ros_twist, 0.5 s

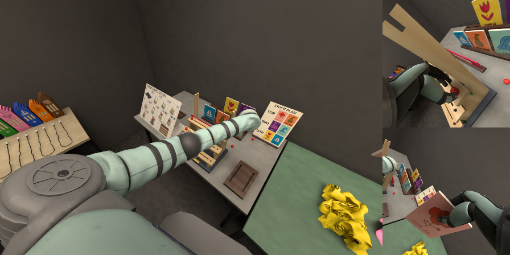R 451 -331 579, 16 5 -99, 95 25 17, 3, tips 13 31 105, 21 46 106, 6 47 106. L 585 97 217, 1 0 -100, -40 -92 0, 24, tips 13 -21 105, 20 -57 105, 5 -58 105. Base. Head 28 44. Camera 70 36 747, 63 34 -70, 47 -88 -1

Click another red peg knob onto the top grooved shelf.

right_twist: {linear: {x: 0.000, y: 0.000, z: 0.000}, angular: {x: 0.00, y: 0.00, z: 0.00}}
right_gripper: {position: 0.000}
right_thumb: {thumb_x: 0.000, thumb_y: 0.000, thumb_z: 0.000}
right_index: {index_x: 0.000, index_y: 0.000, index_z: 0.000}
right_middle: {middle_x: 0.000, middle_y: 0.000, middle_z: 0.000}
left_twist: {linear: {x: -0.002, y: 0.000, z: -0.003}, angular: {x: 0.00, y: 0.00, z: 0.00}}
left_gripper: {position: 0.014}
left_thumb: {thumb_x: 0.000, thumb_y: -0.013, thumb_z: 0.000}
left_index: {index_x: 0.000, index_y: 0.010, index_z: 0.000}
left_middle: {middle_x: 0.000, middle_y: 0.010, middle_z: 0.000}
cmd_vel: {linear: {x: 0.000, y: 0.000}, angular: {z: 0.000}}
head: {pan: 0.00, tilt: 0.00}
